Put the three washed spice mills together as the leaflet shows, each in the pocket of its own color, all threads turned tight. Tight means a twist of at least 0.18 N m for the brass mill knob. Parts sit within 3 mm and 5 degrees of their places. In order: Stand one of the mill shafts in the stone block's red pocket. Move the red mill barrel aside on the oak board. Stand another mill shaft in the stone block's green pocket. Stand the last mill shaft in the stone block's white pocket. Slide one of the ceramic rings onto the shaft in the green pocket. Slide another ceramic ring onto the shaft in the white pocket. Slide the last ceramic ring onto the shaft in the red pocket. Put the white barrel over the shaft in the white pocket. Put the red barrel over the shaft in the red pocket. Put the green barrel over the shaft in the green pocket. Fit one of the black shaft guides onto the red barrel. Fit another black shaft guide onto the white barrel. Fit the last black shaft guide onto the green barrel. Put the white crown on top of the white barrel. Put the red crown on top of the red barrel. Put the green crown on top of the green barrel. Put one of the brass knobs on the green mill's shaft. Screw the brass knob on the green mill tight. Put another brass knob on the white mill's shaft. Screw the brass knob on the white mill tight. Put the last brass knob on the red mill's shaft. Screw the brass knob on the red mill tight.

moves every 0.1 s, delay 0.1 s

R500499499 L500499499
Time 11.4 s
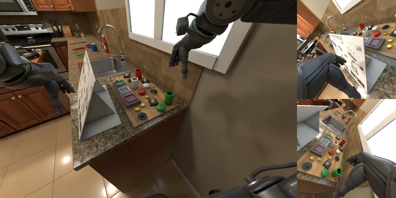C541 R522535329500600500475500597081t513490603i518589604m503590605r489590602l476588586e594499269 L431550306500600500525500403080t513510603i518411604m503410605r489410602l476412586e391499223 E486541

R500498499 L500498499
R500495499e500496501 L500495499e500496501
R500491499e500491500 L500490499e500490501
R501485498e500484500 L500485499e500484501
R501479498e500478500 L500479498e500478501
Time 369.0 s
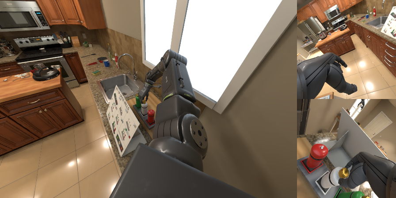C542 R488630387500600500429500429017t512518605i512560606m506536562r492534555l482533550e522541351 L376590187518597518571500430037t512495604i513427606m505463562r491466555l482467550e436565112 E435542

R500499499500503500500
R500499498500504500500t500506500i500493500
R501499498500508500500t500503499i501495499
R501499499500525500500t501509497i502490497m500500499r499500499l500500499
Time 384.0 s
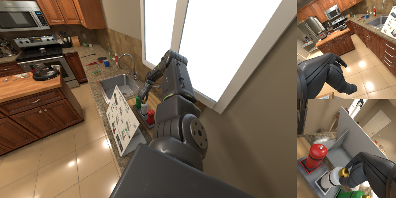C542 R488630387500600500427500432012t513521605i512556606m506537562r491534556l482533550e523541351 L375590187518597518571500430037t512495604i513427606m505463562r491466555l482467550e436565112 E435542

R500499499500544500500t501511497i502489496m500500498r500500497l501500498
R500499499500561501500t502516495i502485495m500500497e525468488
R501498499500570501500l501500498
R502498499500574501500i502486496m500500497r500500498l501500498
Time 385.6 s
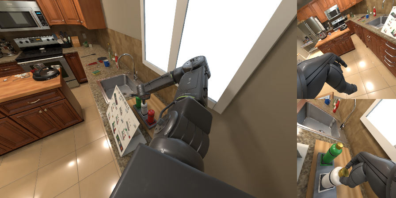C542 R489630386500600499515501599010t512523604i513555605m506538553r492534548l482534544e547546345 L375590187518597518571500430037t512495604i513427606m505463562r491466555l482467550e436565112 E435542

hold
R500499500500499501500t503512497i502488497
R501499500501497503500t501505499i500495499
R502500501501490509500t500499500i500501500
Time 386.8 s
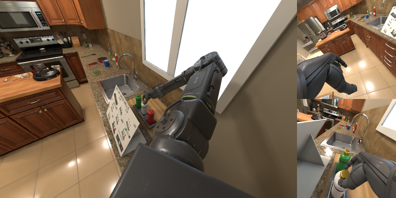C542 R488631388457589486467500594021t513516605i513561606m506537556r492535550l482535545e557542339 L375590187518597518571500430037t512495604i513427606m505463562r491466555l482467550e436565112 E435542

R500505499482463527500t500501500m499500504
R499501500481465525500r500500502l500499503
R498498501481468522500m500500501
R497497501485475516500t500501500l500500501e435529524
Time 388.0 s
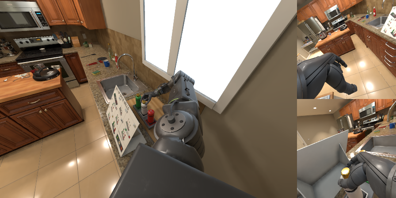C542 R487632386451553430418500557020t513517605i513562606m505536562r492534555l482533550e536563349 L375590187518597518571500430037t512495604i513427606m505463562r491466555l482467550e436565112 E435542

Rt500505500i500494500
Rt500499500i500494500
Rt499498500i500494500
Ri500493500
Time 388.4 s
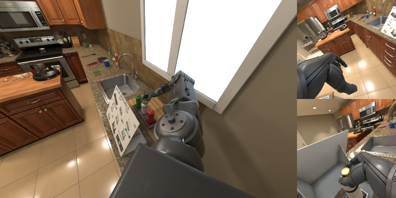C542 R487632386451553430418500557012t513521605i513555606m505536562r492534555l482533550e536563349 L375590187518597518571500430037t512495604i513427606m505463562r491466555l482467550e436565112 E435542

Ri500493500
Rt500502499i500496499
Rt501517495i503484493m500500499r500500499l500500499
Rt503531489i506473485m500500497r500500498l500500498
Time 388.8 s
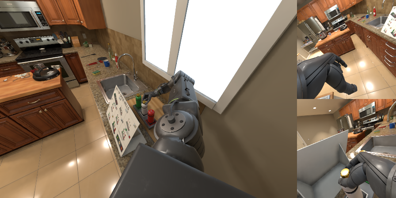C542 R487632386451553430418500557012t513519605i513549606m505536562r492534555l482533550e536563349 L375590187518597518571500430037t512495604i513427606m505463562r491466555l482467550e436565112 E435542

Rt503533486i506470481r500500497l501500498
R501500499500501500500t501524492i504478488m500500497l501501498
R501501498500505500500t501523492m500500497r500500498l501501498
R501501497500511500500t501525490i504478488r500500498l500500498
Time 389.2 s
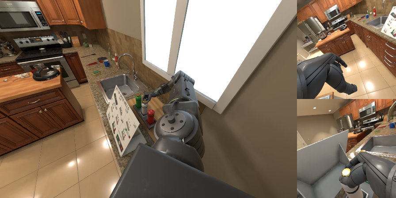C542 R487632386451553430418500557005t514524604i514545604m505537559r492534553l483533547e536563349 L375590187518597518571500430037t512495604i513427606m505463562r491466555l482467550e436565112 E435542

R502501497500517500500t502528488i505475485m500500498r500500498l500500498
R502501498501521500500t503530486i506472482m500500498r500500498l500500498
R502500499501523500500t503533483i507470479m500500498r500500498
R502500499501524500500t503532484m500500498r500500498l500501498
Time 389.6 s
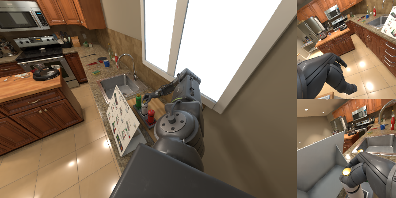C542 R487632386442553438427500569003t514526603i514544604m505538556r492534550l482533545e543560347 L375590187518597518571500430037t512495604i513427606m505463562r491466555l482467550e436565112 E435542

R503500499500525500500i506473482m500500498r499501498
R503499499500525500500
R503499499500525500500
R503499499500525499500t502532484i505477485r500501499l500501500
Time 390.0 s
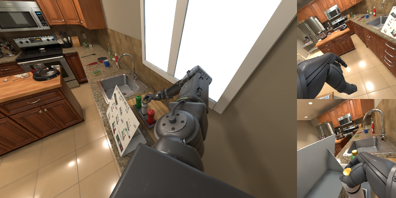C542 R486632386427552456448499585001t515527603i515541602m505540553r492534548l482534543e551555343 L375590187518597518571500430037t512495604i513427606m505463562r491466555l482467550e436565112 E435542

R503499498500525499500e520494489
R503499498500525499500
R502500497500525499500e515498490
R502500497499524499500
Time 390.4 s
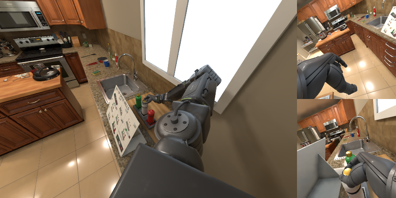C542 R486632387418552477473499596001t516526603i515540602m505540553r492535547l482535543e557553339 L375590187518597518571500430037t512495604i513427606m505463562r491466555l482467550e436565112 E435542

R502500497499524499500e507498495 Le499499500
R502500497499524499500
R502500498500525499500
R502500498500525499500
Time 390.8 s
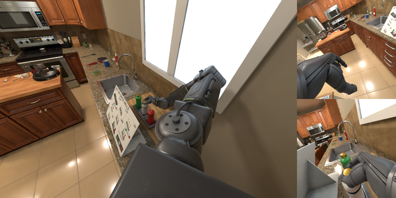C542 R486632387415552499498500600001t516526603i515540602m505540553r492535547l482535543e560552337 L375590187518597518571500430037t512495604i513427606m505463562r491466555l482467550e436564112 E435542

R502500499499525499500
R502500498499525499500
R502500498499523499500t501533483i505479486m501498500r500501499
R502500498500520499500
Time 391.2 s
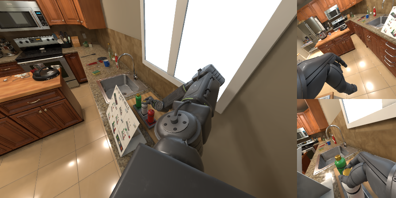C542 R486632387417552521525500597002t515525603i515539602m505540553r492535547l482535543e558552339 L375590187518597518571500430037t512495604i513427606m505463562r491466555l482467550e436564112 E435542

R502500498500514499500
hold
Ri504481487m500498500
hold
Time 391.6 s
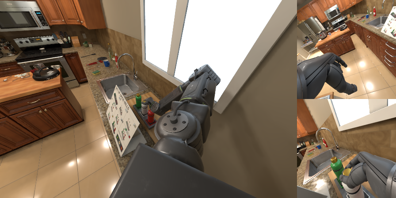C542 R487632388422553535541500591001t515526603i515538602m505541553r492536547l482535543e556553340 L375590187518597518571500430037t512495604i513427606m505463562r491466555l482467550e436564112 E435542

hold
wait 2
Rt500518494i502490495m500499500
R502500499t501500500i500499500m500500501
R503500499t500499500i500501500
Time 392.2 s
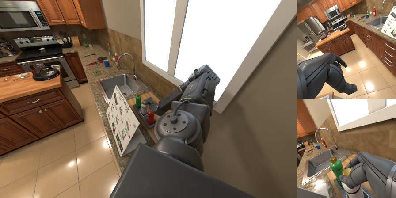C542 R486632388423553536542499591002t515525603i515538602m505541553r492536547l482535543e556553341 L375590187518597518571500430037t512495604i513427606m505463562r491466555l482467550e436564112 E435542

R504500498499500500500i500502500
R504499498t500500499i500502500
R504498498t499499500i499504501r500500501
Rt498492501i498518503m500498503r500499503l500498502
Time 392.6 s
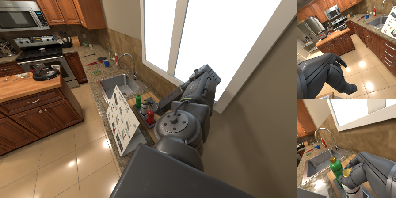C542 R487632387423553535542500591006t516522603i515540602m505541554r492536547l482535543e556553340 L375590187518597518571500430037t512495604i513427606m505463562r491466555l482467550e436564112 E435542

Rt497489501i497525503m500496506l500499502
Ri498526501m500497505r500499505l500498505
Rt498498501i498516500m500498504r500499503
Rt499503501i499501501m500499503l500500503
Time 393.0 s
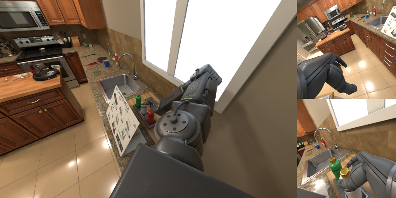C542 R488631387423553535542500591025t513513604i513563605m505537559r492535550l482534546e557552340 L375590187518597518571500430037t512495604i513427606m505463562r491466555l482467550e436564112 E435542

Ri500495501r500500502l501500501
R501495499i501493501l501500501
R501487499r500500502
R502477498500498500500i500498500r500500502l500500501
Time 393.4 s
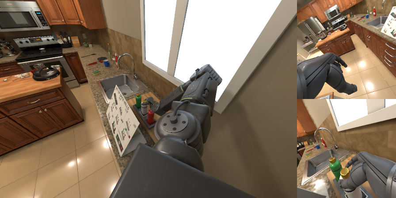C542 R488631387423553535542500591022t513515605i512564606m505536562r492534553l482533549e557552340 L375590187518597518571500430037t512495604i513427606m505463562r491466555l482467550e436564112 E435542

R504469497499494498500l500500501e526486480
R506469495499489496500
R509477494498483494500
R511488493498479493500
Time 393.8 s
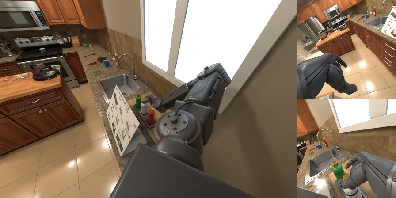C542 R488624387423555531537500593021t513516605i513563606m505536562r492534555l482533550e564549335 L375590187518597518571500430037t512495604i513427606m505463562r491466555l482467550e436564112 E435542

R511496492498477492500
R510499492499477491500
R510500492499477491500
R511501492500477491500
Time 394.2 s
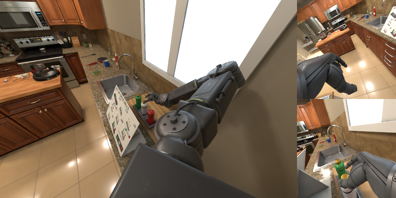C542 R491621384422562512515500599021t512516605i513563606m505536562r492534555l482533550e569545329 L375590187518597518571500430037t512495604i513427606m505463562r491466555l482467550e436564112 E435542

R511501492500476491500
R511501491501476491500
R511501491501477490500
R511501491502477490500
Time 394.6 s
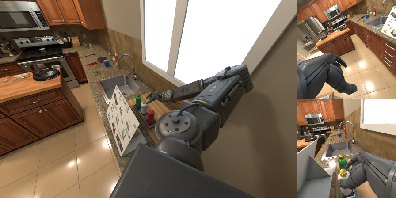C542 R494622381429569492489500599021t512516605i513563606m505536562r492534555l482533550e574547324 L375590187518597518571500430037t512495604i513427606m505463562r491466555l482467550e436564112 E435542

R510501491502477491500e512527484
R510501491503477491500e509527486
R509501491503477492500e505522491
R508500491504476492500e502518495
